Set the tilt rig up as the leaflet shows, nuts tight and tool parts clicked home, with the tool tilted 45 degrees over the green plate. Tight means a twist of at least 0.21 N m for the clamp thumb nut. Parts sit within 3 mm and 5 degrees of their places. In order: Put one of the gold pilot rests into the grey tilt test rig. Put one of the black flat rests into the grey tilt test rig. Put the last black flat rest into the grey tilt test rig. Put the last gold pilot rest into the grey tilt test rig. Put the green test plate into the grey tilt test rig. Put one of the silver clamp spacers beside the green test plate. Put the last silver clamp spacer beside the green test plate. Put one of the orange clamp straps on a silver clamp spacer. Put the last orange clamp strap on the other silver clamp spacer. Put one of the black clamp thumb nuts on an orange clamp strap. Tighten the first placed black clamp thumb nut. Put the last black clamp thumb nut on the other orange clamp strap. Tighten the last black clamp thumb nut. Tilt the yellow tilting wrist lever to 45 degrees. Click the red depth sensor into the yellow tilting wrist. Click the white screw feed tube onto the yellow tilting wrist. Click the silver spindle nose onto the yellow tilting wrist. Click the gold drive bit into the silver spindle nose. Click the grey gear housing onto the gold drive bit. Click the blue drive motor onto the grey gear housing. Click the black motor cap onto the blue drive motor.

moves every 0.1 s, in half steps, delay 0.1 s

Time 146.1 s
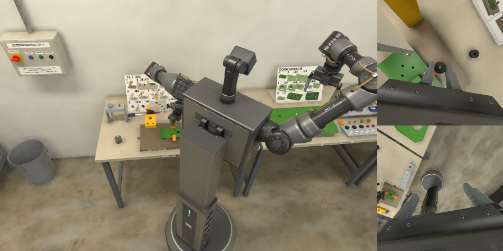C545 R653675480500600500578500438110e655611417 L474820574479594527577499564026e445710576

L501498502498502501500
L500500500500492500500
hold
hold
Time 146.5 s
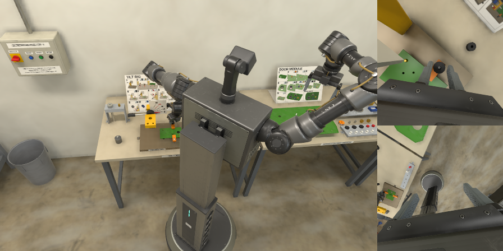C545 R654675481500600500578500438110e655611417 L475819575480594528581500559036e445710576

hold
hold
hold
hold
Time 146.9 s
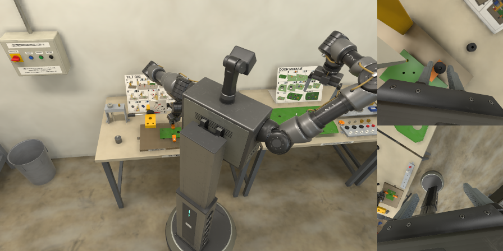C545 R653675480500600500578500438110e655611417 L474819574480594528581500559036e445710576

hold
hold
L500500497500460500500
L500500497499422498500
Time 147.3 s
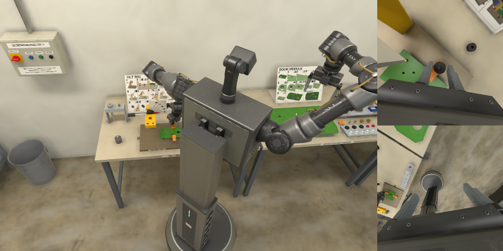C545 R654675480500600500578500438110e655611417 L474819574479594528579500561036e447711577

L501500502500398500500
L498500501498388501500
L499500498498384501500
L497500497498380501500
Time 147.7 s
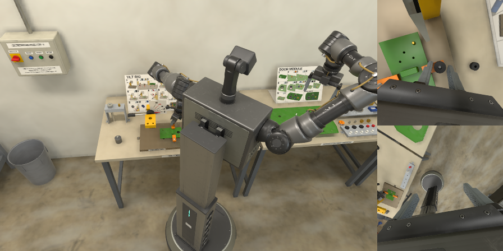C545 R654675481500600500578500438110e655611417 L474820574467594506517500599036e453713580

L499500496498382501500
L500498497500384500500
L502500499500384500500
L502500499500382500500
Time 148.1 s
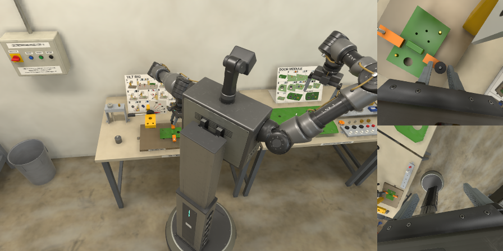C545 R653675480500600500578500438110e655611417 L474819573474594478437500578036e450712578

L502500499500382500500
L502498499500382500488
L500498500500420500500
L498498501500472500500
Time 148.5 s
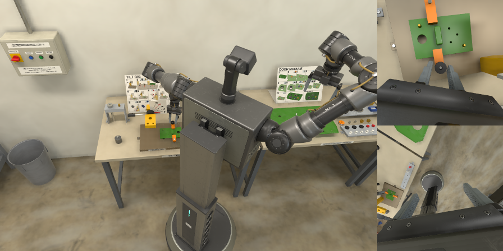C545 R654675481500600500578500438110e655611417 L475819573498594466400500506029e441709574

L500500500500532500500
L500500500500582500500
L500500500500610500496
L500500500500618500500
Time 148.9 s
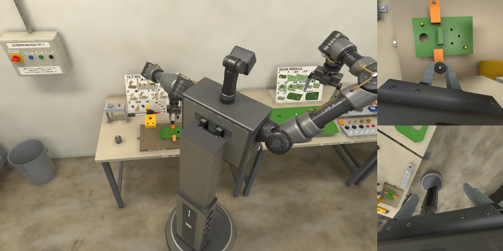C545 R653675480500600500578500438110e655611417 L474819573491594467404500527027e444711576

L500500503499620498500
L500500503499620498500e530506514
L500500503499620498500
L501500502499616498500
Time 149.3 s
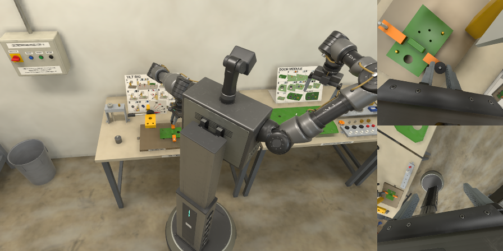C545 R653675480500600500578500438110e655611417 L474819574467594489467500594027e453714580

L501500502500616500500
L503500503499616498500
L503500503497608500500
L504500502498598501500e467480488
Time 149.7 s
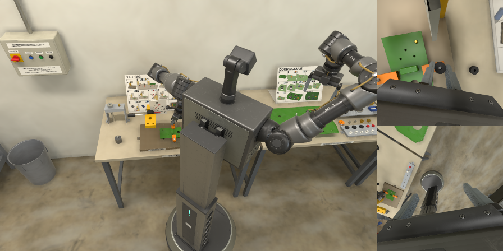C545 R653675480500600500578500438110e655611417 L474819574470594517548499588027e449714577

L503500500498584501515e468468493
L503500500498548501509
L503500500498504501500
L500500500497458500500
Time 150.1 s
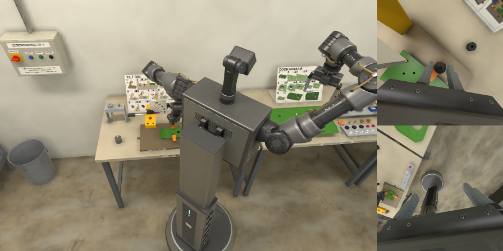C545 R653675480500600500578500438110e655611417 L475819574481594529582500557036e446710577

L499500498499422498500
L496500498498400501500
L497500497500390503500
L499500498500382503500
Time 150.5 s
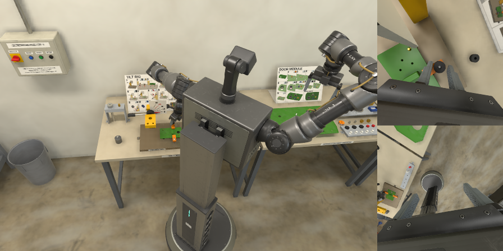C545 R654675480500600500578500438110e655611417 L474820574469594514540500592036e453713580

L499500498498380501500
L497500497500380500500
L499500496500382500500
L502500496500382500500
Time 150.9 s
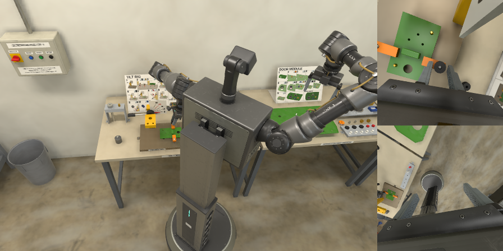C545 R654675481500600500578500438110e655611417 L474820574469594485457500590036e452712580

L500498497500384500500
L502498499500382500500
L500500500500384500500
L500500500500414500488
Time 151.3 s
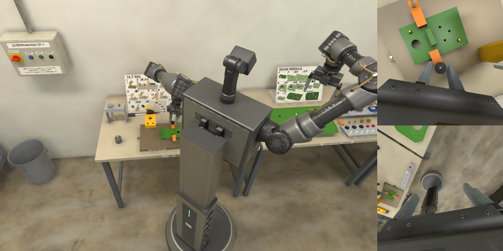C545 R654675480500600500578500438110e655611417 L475820573487594468407500537036e446711577

L500500500500464500500
L503500500500526497500
L501500502500578500500
L500500500500608500500
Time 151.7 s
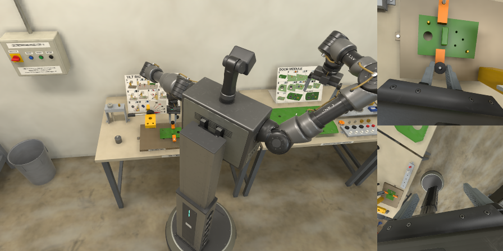C545 R653675480500600500578500438110e655611417 L474820573495594466401500516027e444710576

L500500503500616500500e546510524
L500500503499620498495
L500500503499620498500
L500500503499620498500
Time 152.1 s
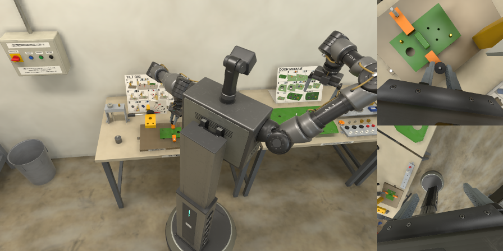C545 R654675480500600500578500438110e655611417 L474820573473594478436499577027e451712579

L501500502499620498500
L503500503499618498500
L503500503499618498500
L504500502499610498500e474490487
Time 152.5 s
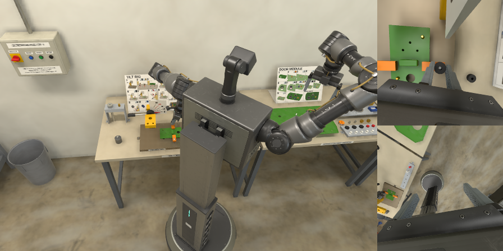C545 R653675480500600500578500438110e655611417 L474820574467594510527499596027e452714579

L504500502498596501500
L503500500498586501514e458476483
L503500500498554501509
L503500500498514501500
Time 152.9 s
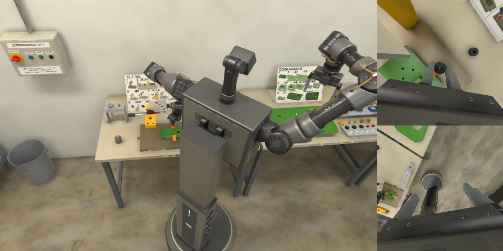C545 R653675480500600500578500438110e655611417 L474820574480594529581499559027e445710576

L502500499498466501500
L499500498497428500500
L497500500500404500500
L496500498498392501500
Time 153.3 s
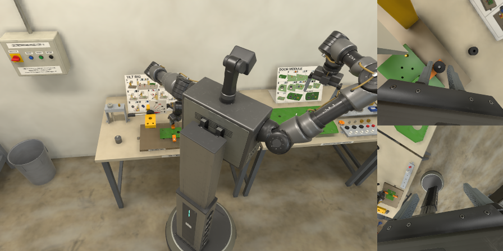C545 R654675480500600500578500438110e655611417 L475820574473594520560500580036e451712579

L497500497498384501500
L497498497498382501500
L499500496500380503500
L500500497500380503500
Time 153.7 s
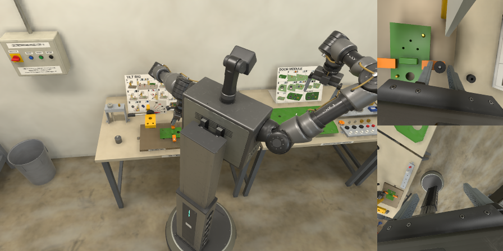C545 R654675480500600500578500438110e655611417 L474820574467594493481500598036e453713580

L500500497500384500500
L502500499502384499500
L499500498500382500500
L502498499500382500500
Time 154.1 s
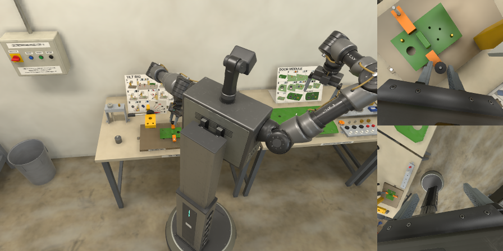C545 R654675481500600500578500438110e655611417 L475820573483594470414500550036e446711577

L500498500500404500488
L500498500500454500500
L502500499500496497500
L503500500
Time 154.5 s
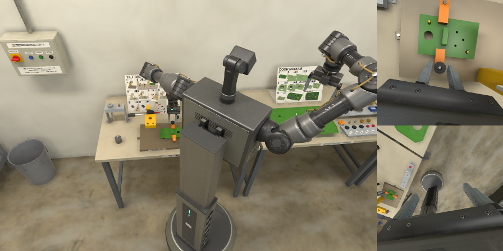C545 R653675480500600500578500438110e655611417 L474820573500594465400499500030e441709574

L501500502500504500500
hold
L501500502500502500495
hold
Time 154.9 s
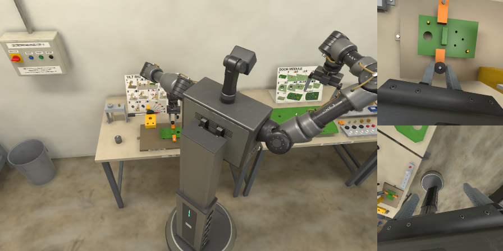C545 R653675480500600500578500438110e655611417 L475820573499594465400500503027e441710574

hold
L500500500500546500500
L500500500502594499500
L500500500500616500500
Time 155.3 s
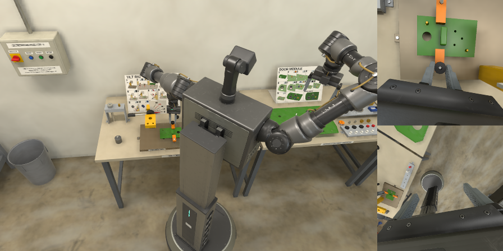C545 R653675480500600500578500438110e655611417 L474820573491594467403500525027e445711576

L501500502500616500500
L501500502499618498500
L501500502499618498500e526506513
L500500503499618498500
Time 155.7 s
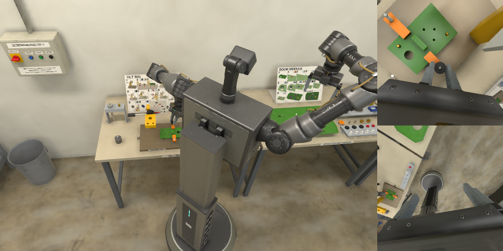C545 R654675480500600500578500438110e655611417 L474820574469594485454499589027e452714579

L501500502499618498500
L501500502499616498500
L503502503497614500500
L503500503498606501500e469486487
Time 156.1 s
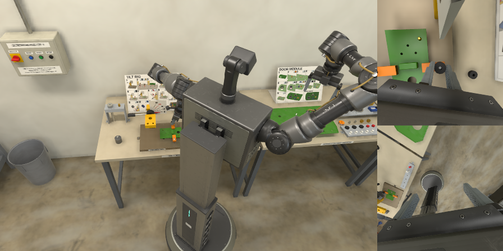C545 R654675480500600500578500438110e655611417 L474820574468594513537499593027e450714578

L503500500498594501500e467472491
L503500500500572500514e472470492
L501500502500532500509
L501500502498486501500
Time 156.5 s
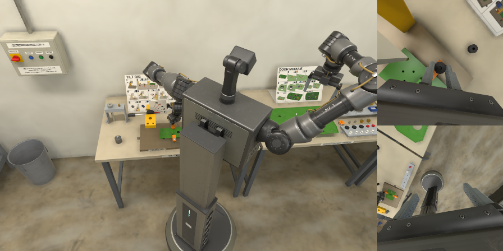C545 R653675480500600500578500438110e655611417 L474820574481594529583499556027e445709576

L500500500497442500500
L500500497497412500500
L497500497498394501500
L497500497500386503500
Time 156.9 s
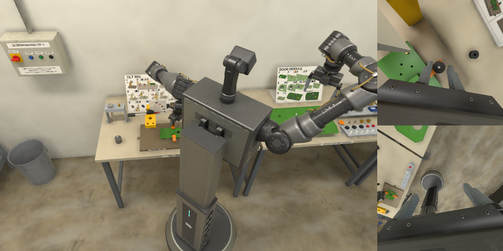C545 R654675480500600500578500438110e655611417 L475820574471594517551500586036e453712580

L495500497500382503500
L497500497498382501500
L497500497500382500500
L500498497500382500500
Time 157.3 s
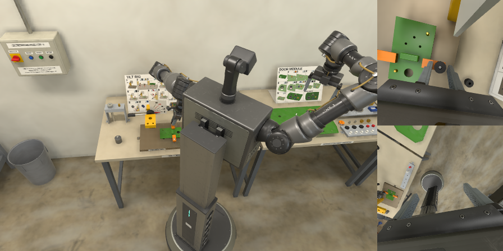C545 R654675480500600500578500438110e655611417 L474820574468594489468500595036e453712580

L502498496500384500500
L502500499500384500500
L502500499500384500500
L500500500500390500488
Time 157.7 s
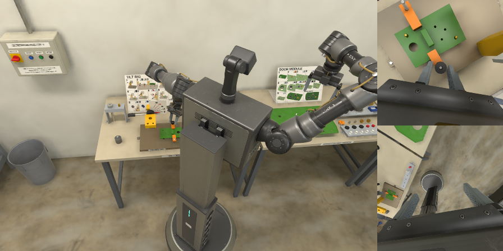C545 R654675480500600500578500438110e655611417 L475820573486594469408500539036e445710576

L500498500500434500500
L500498500500488500500
L503500500500548500500
L500500500500592500500
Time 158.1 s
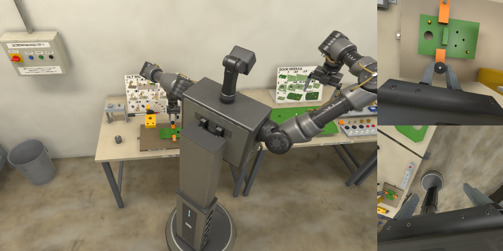C545 R653675480500600500578500438110e655611417 L474820573498594466400500506027e443710575

L500500500500614500500
L500500500499620498495
L500500500499620498500
L500500500499620498500e530506514
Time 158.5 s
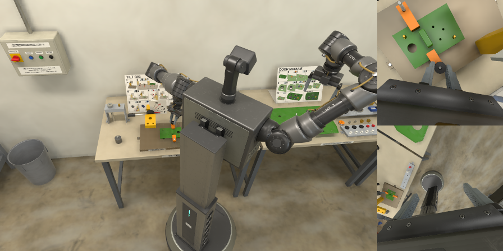C545 R654675481500600500578500438110e655611417 L474820574474594478434499576026e451713579

L500500503499620498500
L500500503500618500500
L501500502500620500500
L501500502498618501500
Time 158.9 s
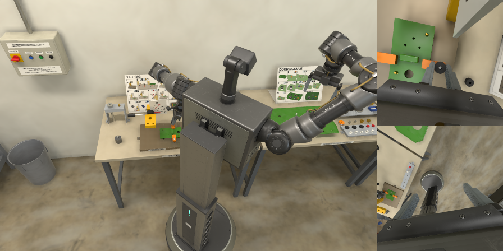C545 R654675480500600500578500438110e655611417 L474820574466594502503499600026e454714580

L501500502498604501500
L501500502498592501500e462480485
L501500502498574501515
L501500502500538500509
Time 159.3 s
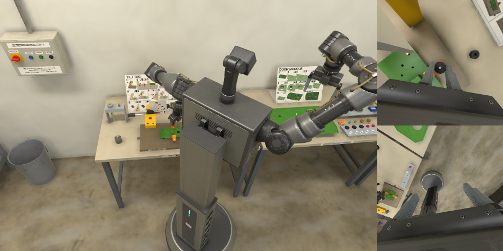C545 R653675480500600500578500438110e655611417 L474820574476594525572500569026e447712577

L501500502500494500500
L500502500497448500500
L502500499497418500500
L499500498498398501500
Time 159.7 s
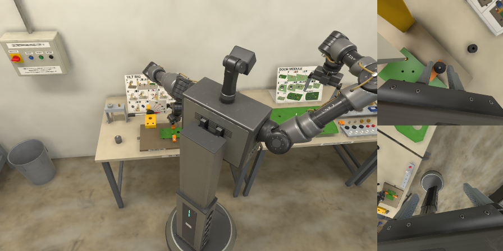C545 R653675480500600500578500438110e655611417 L474820574475594523568500574035e449712578

L497500497500388503500
L497498497500382503500
L497498497498382501500
L499500498500384500500
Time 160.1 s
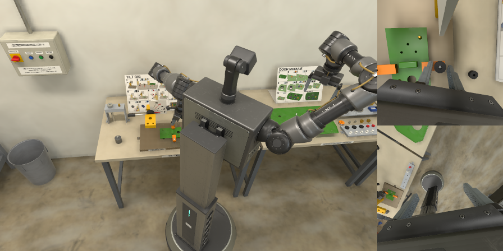C545 R654675480500600500578500438110e655611417 L474820574466594501504500600035e454714580

L499500498500384500500
L500500497500384500500
L500500497500382500500
L502500499500384500500
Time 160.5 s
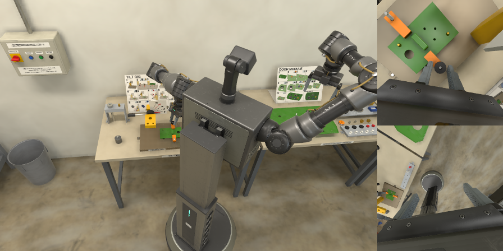C545 R654675481500600500578500438110e655611417 L474820573479594473421500561035e447712577

L502498499500386500488
L500498500500424500500
L500500500500476500500
L500500500500538500500
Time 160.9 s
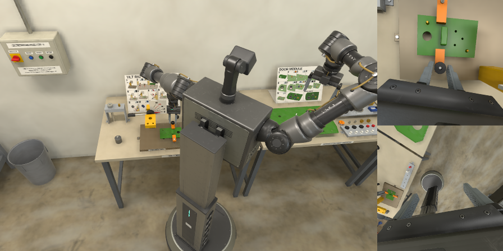C545 R653675480500600500578500438110e655611417 L475820573500594466400500500027e441710573

L500500500500586500500
L500500500500612500496
L501500502500620500500
L500500503499618498500e539508520
